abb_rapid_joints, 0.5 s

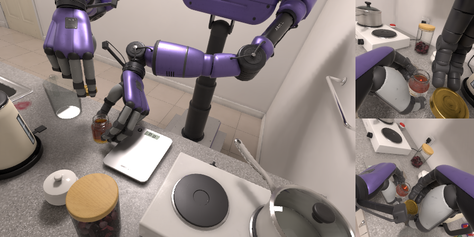R joints 53 36 -40 96 58 -77 2, 839 -265 1075, 0 0 -100, 79 62 0, 51, tips 28 41 218, 42 117 219, 11 118 219, -18 75 98, -39 73 89. L joints 57 -11 -82 64 -4 -92 151, 889 -166 951, 65 -29 -70, -46 -89 -6, 61, tips 26 -38 217, 41 -126 219, 11 -124 219, -17 -71 103, -38 -71 93. Torso joints 605. Camera 1314 234 1489, -74 -22 -63, -40 91 14
T_ROB_R: MoveAbsJ [52.7,36.0,-40.4,96.2,58.3,-77.1,1.6], vmax, fine, tool0;
T_ROB_R: g_MoveTo 50.9;
T_ROB_R: Set_thumb [27.6,40.7,217.7];
T_ROB_R: Set_index [41.9,117.3,219.4];
T_ROB_R: Set_middle [11.2,118.3,219.5];
T_ROB_R: Set_ring [-17.8,75.2,97.8];
T_ROB_R: Set_little [-38.9,73.0,89.0];
T_ROB_L: MoveAbsJ [57.4,-10.5,-81.8,64.1,-4.3,-92.0,150.7], vmax, fine, tool0;
T_ROB_L: g_MoveTo 60.8;
T_ROB_L: Set_thumb [26.1,-38.4,217.5];
T_ROB_L: Set_index [41.2,-126.2,219.4];
T_ROB_L: Set_middle [10.8,-124.4,219.0];
T_ROB_L: Set_ring [-17.3,-71.0,103.0];
T_ROB_L: Set_little [-37.7,-71.3,93.0];
Set_torso [604.9];

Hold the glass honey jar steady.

T_ROB_R: g_MoveTo 36.4;
T_ROB_R: Set_thumb [26.6,49.7,215.7];
T_ROB_R: Set_index [40.5,112.8,218.6];
T_ROB_R: Set_middle [11.1,114.1,218.3];
T_ROB_R: Set_ring [-17.4,75.1,97.6];
T_ROB_R: Set_little [-37.7,72.3,89.2];
T_ROB_L: MoveAbsJ [57.4,-10.5,-81.8,64.4,-4.3,-92.2,150.7], vmax, fine, tool0;
T_ROB_L: g_MoveTo 46.3;
T_ROB_L: Set_thumb [28.4,-71.2,209.5];
T_ROB_L: Set_index [39.5,-109.7,216.2];
T_ROB_L: Set_middle [9.9,-106.8,214.0];
T_ROB_L: Set_ring [-18.0,-74.9,97.7];
T_ROB_L: Set_little [-37.8,-72.6,89.2];
